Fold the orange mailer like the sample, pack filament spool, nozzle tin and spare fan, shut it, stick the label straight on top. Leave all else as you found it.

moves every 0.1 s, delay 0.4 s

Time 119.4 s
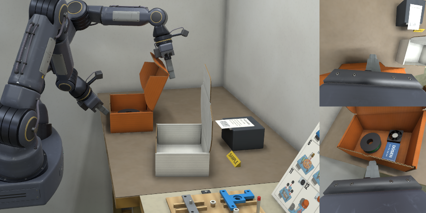C519 R449639648551571549550522416000e419534572 L512607655523595480506478403000e421550679

L457497494499500511500
L462501495499500513500e490496501
R500499499 L468505496498500513500
L476508497499500511500
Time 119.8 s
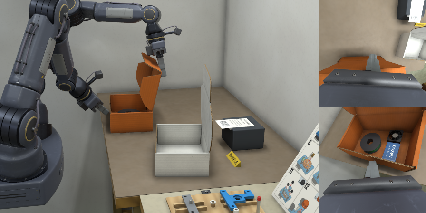C519 R449639648551571549550522417000e419534572 L501604654519596480507478403000e413545679

L480512497499500510500
L483516496499500508500
L486520498499500508500
R501499499501500499500 L489522498499501509500
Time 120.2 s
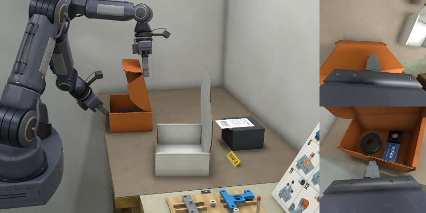C519 R449639648551571549550522417000e419534572 L485605652503597478511477403000e407542679

L492525498500501507500
L494527498500500504500
L497516498
R501499499
